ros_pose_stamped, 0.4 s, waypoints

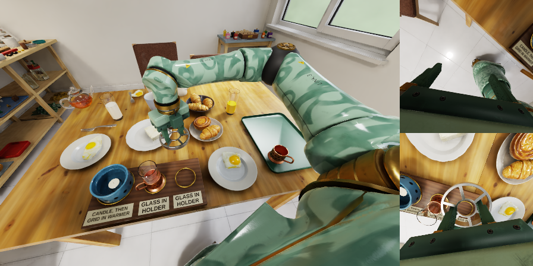R 490 -143 168, 1 0 -100, 11 -99 0, 46. L 366 402 189, -1 0 -100, 0 -100 0, 110. Base. Head -34 47. Camera 179 -44 518, 57 -38 -73, -55 -83 0
right_pose: {position: {x: 0.4897, y: -0.1432, z: 0.1679}, orientation: {x: 0.998, y: 0.057, z: 0.003, w: 0.001}}
right_gripper: {position: 0.0457}
left_pose: {position: {x: 0.3664, y: 0.4017, z: 0.1893}, orientation: {x: -1.000, y: 0.000, z: 0.003, w: 0.000}}
left_gripper: {position: 0.1100}
base: {forward: 0.0000, left: 0.0000, turn_left: 0.000}
head: {pan: -0.586, tilt: 0.816}

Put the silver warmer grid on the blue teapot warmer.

right_pose: {position: {x: 0.5033, y: 0.0042, z: 0.1670}, orientation: {x: 0.998, y: 0.058, z: 0.005, w: -0.002}}
right_gripper: {position: 0.0388}
left_pose: {position: {x: 0.3663, y: 0.4018, z: 0.1893}, orientation: {x: -1.000, y: 0.000, z: 0.003, w: 0.000}}
base: {forward: 0.0001, left: 0.0001, turn_left: 0.000}
